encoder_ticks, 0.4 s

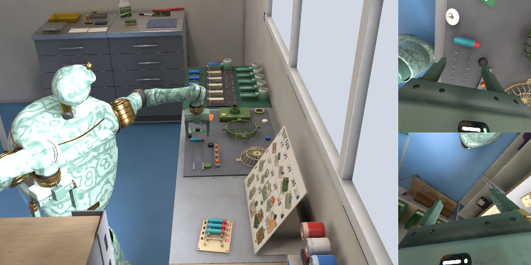R joints 147 61 -103 125 -101 123 -159, 378 -259 278, 0 0 -100, 0 100 0, 110. L joints 127 132 -102 116 125 -130 -20, 194 599 76, 0 0 -100, 78 63 0, 83. Torso joints 231. Base. Camera 1338 -746 1113, -56 66 -50, 78 63 -3
3718,2742,871,3465,899,3448,239,110,3498,3551,891,3364,3465,575,1816,83,231,0,0,2048

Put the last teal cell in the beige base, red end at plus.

3719,2742,871,3465,899,3449,238,110,3545,3595,877,3297,3414,559,1724,83,230,0,0,2048
